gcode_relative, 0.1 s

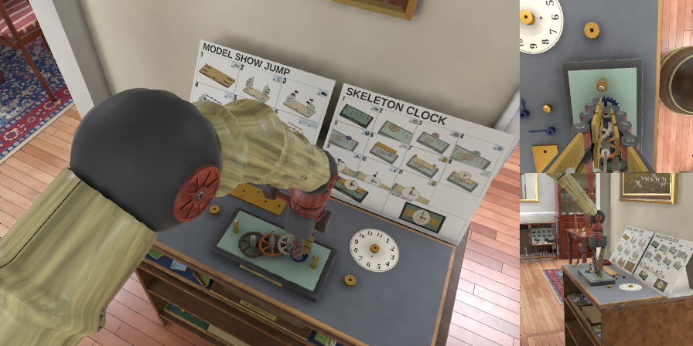R 639 -121 97, 1 0 -100, -100 2 -1, 11. Base. Camera 200 -225 895, 58 27 -77, 44 -90 1

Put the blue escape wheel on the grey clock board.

G91 G1 X-0.1 Y-0.3 Z10.8 A0.0 B0.0 C0.0 S6.6
